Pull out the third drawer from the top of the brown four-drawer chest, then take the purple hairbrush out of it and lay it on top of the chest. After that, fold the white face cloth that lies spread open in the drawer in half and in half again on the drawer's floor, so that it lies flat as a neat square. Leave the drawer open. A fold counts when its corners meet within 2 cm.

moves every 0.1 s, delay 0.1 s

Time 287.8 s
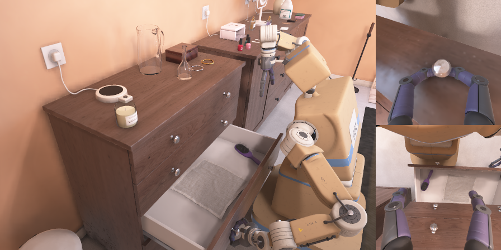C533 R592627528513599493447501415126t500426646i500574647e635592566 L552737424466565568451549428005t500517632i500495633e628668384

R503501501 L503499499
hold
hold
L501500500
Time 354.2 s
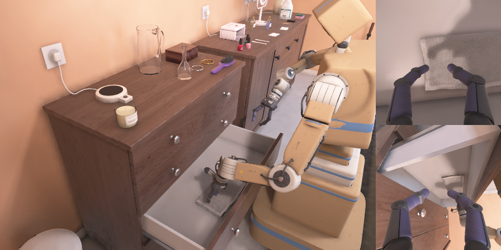C533 R601698570448577462558499419038t500472646i500527647e682628629 L533741468481597514560500580038t500527646i500472647e590659419

L501518499
L501513499
L501508499
hold
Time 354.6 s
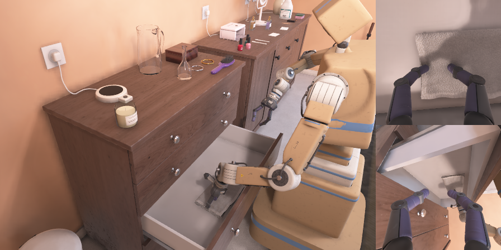C533 R601698570448577462558499419038t500472646i500527647e682628629 L533747468481597514560500580038t500527646i500473647e590660420

hold
hold
hold
hold
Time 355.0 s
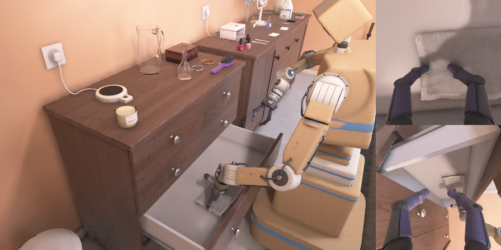C533 R601698570448577462558499419038t500472646i500527647e682628629 L533747468480597514560501580038t500527646i500473646e590660420

R501501499 Lt500501499
Li500501500
hold
R501500499
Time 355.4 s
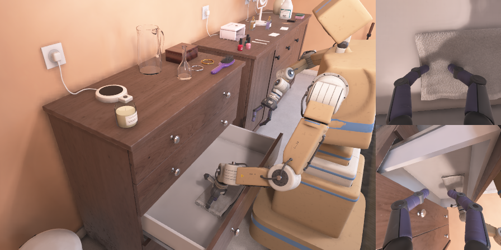C533 R601698570448577462558499419038t500472646i500527647e682629629 L533747468480597514560501580038t500528645i500473646e590660420

hold
Lt500497501i500505500
L502501501
L503501502t500496500
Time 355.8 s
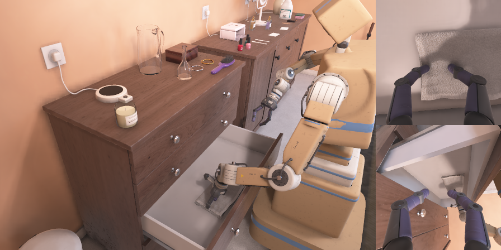C533 R601698570448577462558499419038t500472646i500527647e682629629 L533747468480597514560501580034t500527646i500476647e590660420

L503500502t500495500i500505500
L503500501t500495500i500505500
L503500501t500495500i500505500
L503500501t500495500i500505500
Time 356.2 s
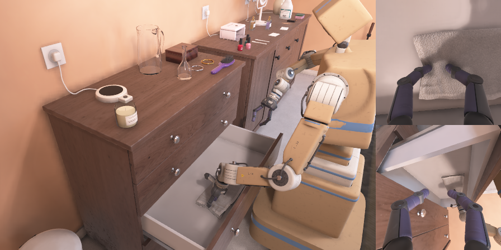C533 R601698570448577462558499419038t500472646i500527647e682629629 L534747469480597514560501580025t500522646i500480647e590660420

L503501501t500495500i500505500
L503501501t500495500i500505500
L503500501t500494500i500505500
L503500501t500494500i500505500
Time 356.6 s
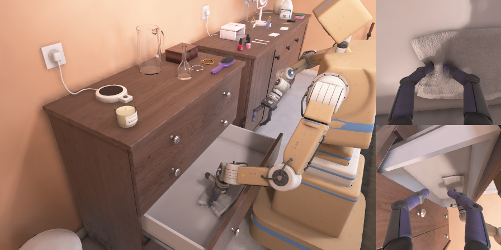C533 R601698570448577462558499419038t500472646i500527647e682628629 L535747470480597514560501580015t500517646i500484647e591661420

L502501501t500494500i500506500
L502501501t500494500i500506500
L502500501t500493499i500507499
L503501501t500493499i500508499
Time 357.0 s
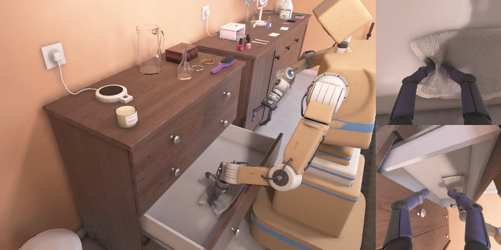C533 R601698570448577462558499419038t500472646i500527647e682628629 L535747470480597514560501580008t500511647i500487648e591661421

L503501502t500495499i500503498
Lt500495498i500510496
Lt500492496i500515494
Lt500491496i500518493
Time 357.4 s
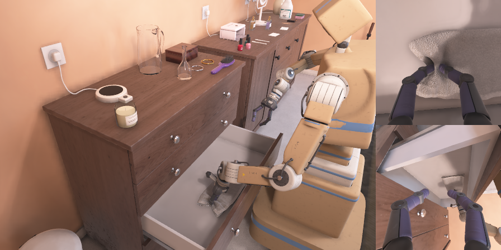C533 R601698570448577462558499419038t500472646i500527647e682629629 L536747471480597514560501580006t500509646i500486648e591661421

hold
hold
hold
L502500500
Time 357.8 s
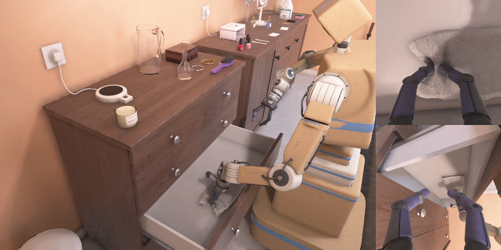C533 R601698570448577462558499419038t500472646i500527647e682629629 L536747471480597514560501580005t500509646i500487648e591661421

L502497500
L502493501
L503487502
L504483503
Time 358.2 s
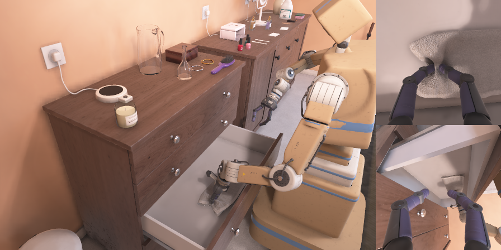C533 R601698570448577462558499419038t500472646i500527647e682629629 L536744472480597514560501580005t500509646i500487648e592661420

L503485502
L502490502e492499507
hold
L501498500
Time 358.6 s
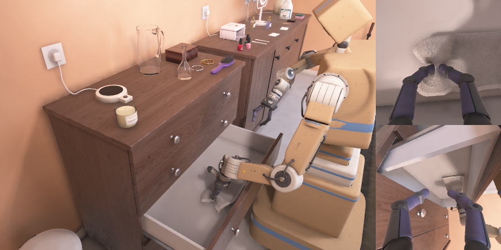C533 R601698570448577462558499419038t500472646i500527647e682628629 L537740473480597514560501580005t500509646i500487648e592661420

hold
hold
hold
hold
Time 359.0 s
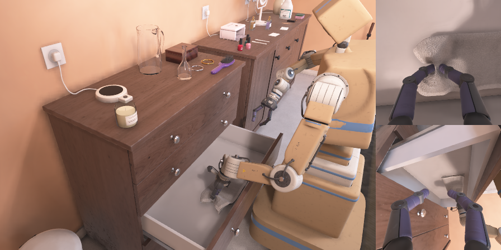C533 R601698570448577462558499419038t500472646i500527647e682628629 L537740473480597514560501580005t500509646i500487648e592661420

L502497501499500501500
L505492504498500502500
L509485509495500504500
L511479513492500507500e506509519
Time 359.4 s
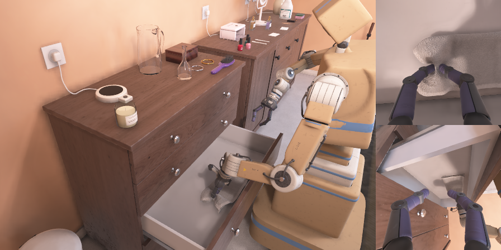C533 R601698570448577462558499419038t500472646i500527647e682628629 L538736474478597511560505580005t500509646i500487648e593662421

L513478516489500508500e506509522
L515479517488499509500e501507522
L517480520487500510500e489502521
L520482523485500511500e480499525
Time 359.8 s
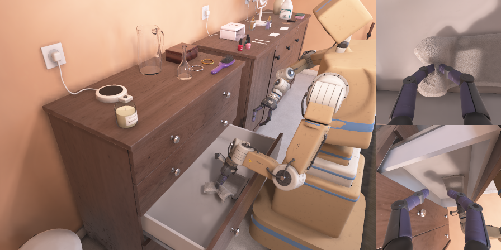C533 R601698570448577462558499419038t500472646i500527647e682629629 L544728482466594495558525578005t500509646i500487648e595664426

L518486523485500511500
L519491523486500511500
L521499525487500510500
L524506528488500509500e487497553
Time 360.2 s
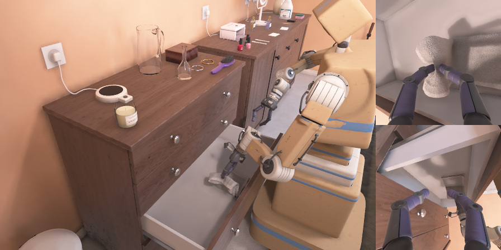C533 R601698570448577462558499419038t500472646i500527647e682628629 L551724491453585477552548570004t500508646i500487648e586663438

L526512530489500508500e494496557
L524517528491500507500e503496556
L521519524493501506500
L518520520494501504500
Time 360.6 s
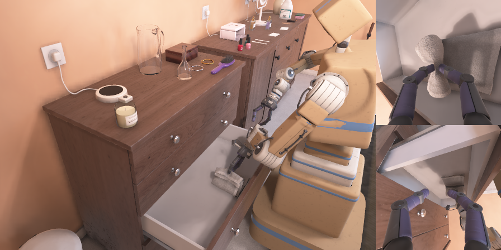C533 R601698570448577462558499419038t500472646i500527647e682628629 L559729503444575465546563563004t500508646i500487648e586661459

L514520516496500502500
L512519513497500502500
L509515509
L506510505499500501500e517497521
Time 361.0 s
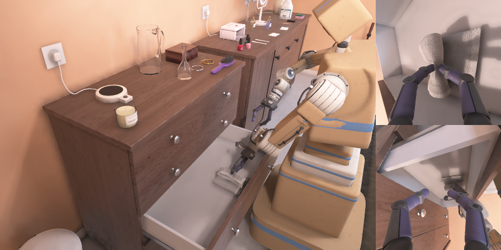C533 R601698570448577462558499419038t500472646i500527647e682628629 L564737509441571461543568559004t500508646i500487648e593660472

L503505501
L501501499
hold
hold
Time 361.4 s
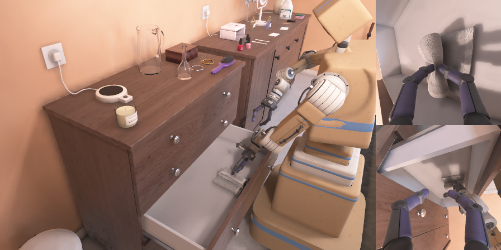C533 R601698570448577462558499419038t500472646i500527647e682628629 L564738510441571461543568559004t500508646i500487648e595660474

hold
hold
L498496496
L496492493501501500500
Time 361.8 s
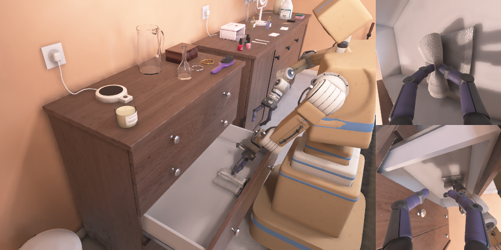C533 R601698570448577462558499419038t500472646i500527647e682628629 L564738509441571461543568559004t500508646i500487648e594660473

L492486488502501499500
L488481483503500498500
L484478478504499497500
L482478476504500497500
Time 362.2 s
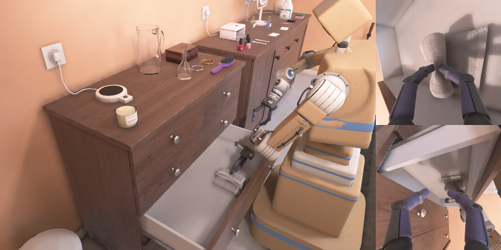C533 R601698570448577462558499419038t500472646i500527647e682628629 L560731503444574464546564562004t500508646i500487648e586661461

L481480475505500496500
L482484475505500496500
L486489481504499497500
L492494488503500499500
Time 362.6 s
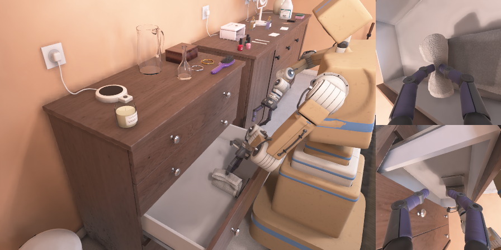C533 R601698570448577462558499419038t500472646i500527647e682628629 L553725494448580470549557566004t500508646i500488648e581660445

L498500497500500500500
L504505503498500502500
L509511511495500504500
L513516515494500505500
